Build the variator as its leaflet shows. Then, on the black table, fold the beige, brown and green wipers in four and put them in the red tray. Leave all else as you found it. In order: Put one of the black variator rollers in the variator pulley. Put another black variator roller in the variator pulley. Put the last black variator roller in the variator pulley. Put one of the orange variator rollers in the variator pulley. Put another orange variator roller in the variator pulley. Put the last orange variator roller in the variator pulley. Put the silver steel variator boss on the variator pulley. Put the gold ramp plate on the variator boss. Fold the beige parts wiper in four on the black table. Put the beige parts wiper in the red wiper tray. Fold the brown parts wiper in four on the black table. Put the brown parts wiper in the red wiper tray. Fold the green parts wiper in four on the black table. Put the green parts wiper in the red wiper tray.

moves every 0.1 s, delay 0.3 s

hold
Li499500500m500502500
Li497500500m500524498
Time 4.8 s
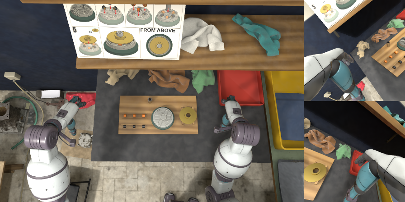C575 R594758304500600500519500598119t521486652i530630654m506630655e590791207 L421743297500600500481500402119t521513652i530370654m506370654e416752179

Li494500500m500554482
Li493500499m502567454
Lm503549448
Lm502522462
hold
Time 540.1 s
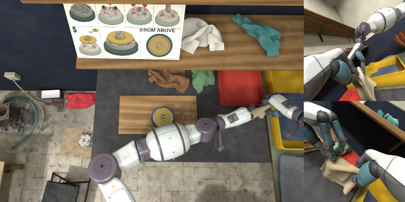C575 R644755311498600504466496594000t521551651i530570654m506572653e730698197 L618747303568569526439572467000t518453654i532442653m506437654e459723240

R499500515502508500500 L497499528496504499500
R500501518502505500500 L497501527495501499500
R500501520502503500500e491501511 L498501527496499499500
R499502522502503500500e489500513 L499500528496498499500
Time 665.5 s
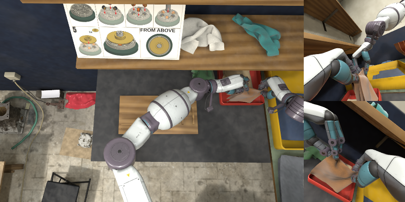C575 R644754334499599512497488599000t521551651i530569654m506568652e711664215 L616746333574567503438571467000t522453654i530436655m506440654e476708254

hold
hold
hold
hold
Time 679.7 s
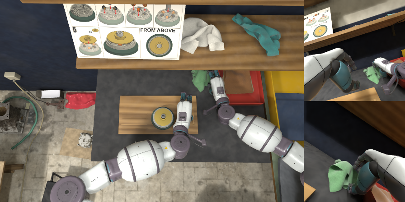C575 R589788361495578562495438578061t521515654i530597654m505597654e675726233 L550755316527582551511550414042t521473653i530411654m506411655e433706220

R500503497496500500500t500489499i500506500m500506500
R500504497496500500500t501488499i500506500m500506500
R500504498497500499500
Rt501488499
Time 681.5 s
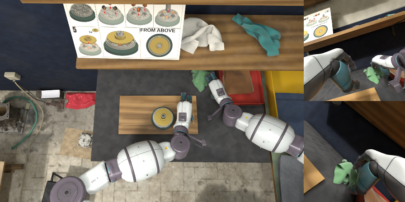C575 R587783351500586550468452582054t522521653i530595655m506594654e680708236 L550755316527582551511550414042t521473653i530411654m506411655e433706220

R494499494499484491500t500503500i500498500m500499500
R495501495499484491500t500499500i500501500m500501500
R494500496499484492500i500501500
R494501496499485492500
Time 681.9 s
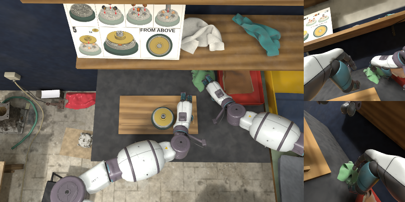C575 R584783348500587550444459572048t522524653i530592655m506593655e680697238 L550755316527582551511550414042t521473653i530411654m506411655e433706220

R494500498499485492500
R495500499499485492500
R495500500498485492500
R495501501498484491500
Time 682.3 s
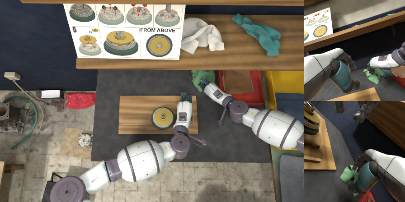C575 R582783346500587549427466559050t522523653i530593655m506593654e678690239 L550755316527582551511550414042t521473653i530411654m506411655e433706220

R495501502498484491500
R495503502498485492500
R494503502498485492500
R494503503498485492500
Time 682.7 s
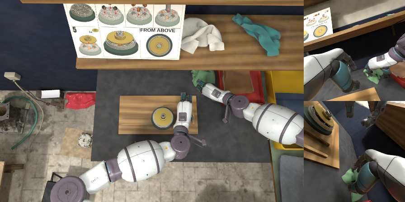C575 R580784346500588548411478540050t522523653i530593655m506593654e667678242 L550755316527582551511550414042t521473653i530411654m506411655e433706220

R495503503498485491500
R497505503498486492500e477499504
R497507503499490494500e486508504
R499509504499495497500
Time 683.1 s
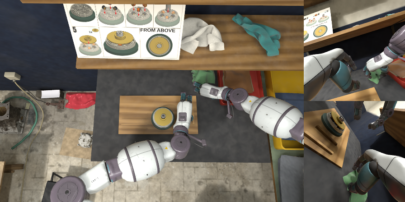C575 R577785347499589547403489520050t522523653i530593655m506593654e656673245 L550755316527582551511550414042t521473653i530411654m506411655e433706220

R499512504
R500512506500499500500e500518501
R500514505e502521501
R501511505e503517500
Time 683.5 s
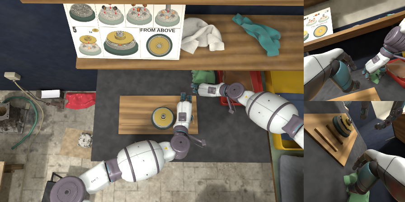C575 R576787348500589545400496508050t522523653i530593655m506593654e652676246 L550755316527582551511550414042t521473653i530411654m506411655e433706220

R501507503e502511500
R500503501e502506500
Re501503500
hold
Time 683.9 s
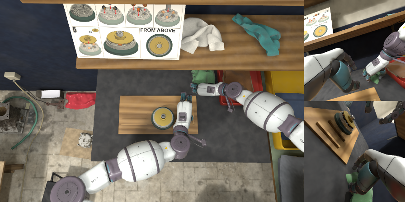C575 R577792350500589545400496507050t522523653i530593655m506593654e652683246 L550755316527582551511550414042t521473653i530411654m506411655e433706220

hold
hold
hold
hold
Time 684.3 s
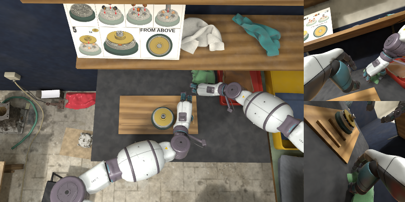C575 R577793350500589545400496507050t522523653i530593655m506593654e652684246 L550755316527582551511550414042t521473653i530411654m506411655e433706220

R500500501
R500501501e502505500
R500502502e503509500
R501503502499499501500
R501502503
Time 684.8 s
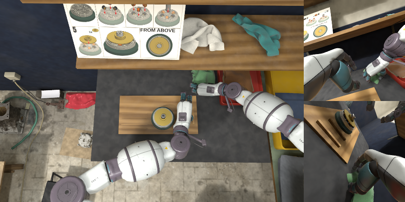C575 R577793351500589545400496507050t522523653i530593655m506593654e652685246 L550755316527582551511550414042t521473653i530411654m506411655e433706220

R501504502499499501500
R500502502e504510499
R500501502500499500500
R500502501500499500500
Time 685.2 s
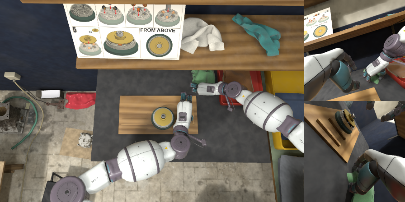C575 R577794351498590544400495506050t522523653i530593655m506593654e653689246 L550755316527582551511550414042t521473653i530411654m506411655e433706220

R500502501
hold
hold
hold
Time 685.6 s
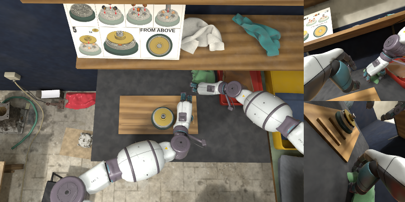C575 R577794352498590544400495505050t522523653i530593654m506593654e654691246 L550755316527582551511550414042t521473653i530411654m506411655e433706220

Rt500505500i500497500m500498500
Rt500510499i500494499m500497499
Rt501514498i500491499m500495499
Rt501517497i500487498m500494499e503505499
Rm500494499
Rt501510498i500491498m500494499
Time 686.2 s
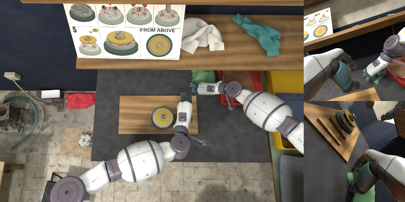C575 R577794352497590544400495505045t521526653i530592654m506592654e654691246 L550755316527582551511550414042t521473653i530411654m506411655e433706220

Rt500504499i500494499m500495499
Rt500501500m500497500
Rt499498501i500499500
Rt500500501i500498500m500498501
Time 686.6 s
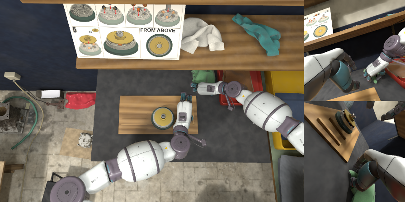C575 R577795352497590544400495505019t523543650i530580653m506585653e655692246 L550755316527582551511550414042t521473653i530411654m506411655e433706220

Ri500497500m500497500
Rt500504500i500496500m500497500
Rt500507498i500493499m500496499
Rt500508497i500492498m500495499
Rt500508497i500492498m500495499
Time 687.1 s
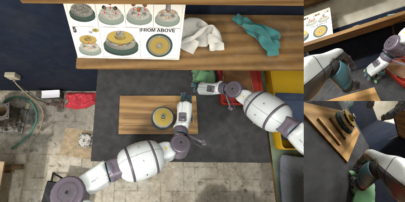C575 R577795352497590544400495505015t523544651i530578653m506581653e655692246 L550755316527582551511550414042t521473653i530411654m506411655e433706220

Rt501506499i500494499
Rt501505499i500495499m500497500
Rt501506499i500494499m500497500
Rt501507498i500493498m500497500
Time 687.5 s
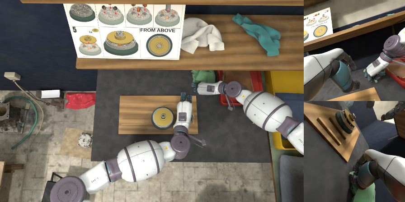C575 R577795352497590544400495505002t522551648i530571652m506575652e655692246 L550755316527582551511550414042t521473653i530411654m506411655e433706220

Rt501508498i500492498m500497500
Rm500497500
Rt501509497i500491497
Rm500497499
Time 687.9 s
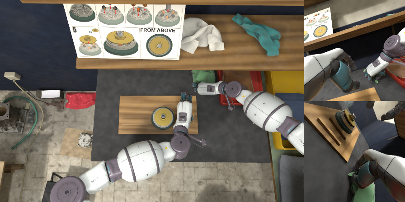C575 R577794352497590544400495505000t523552649i530570653m506571652e655692246 L550755316527582551511550414042t521473653i530411654m506411655e433706220

Rt501510497i499490497
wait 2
R500501499t501511496i500489496m500498499
R500499498m500497500
R500497495
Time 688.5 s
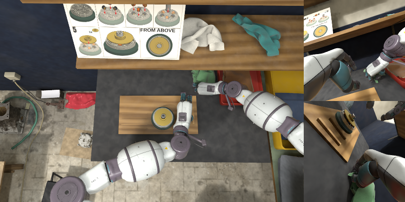C575 R577794352497590544400495505000t522553650i529570653m506569652e655692246 L550755316527582551511550414042t521473653i530411654m506411655e433706220

R500495493
R500493492t501506498i500492498m500499500
R500494492t500501500i500496499m500502500
R500494493
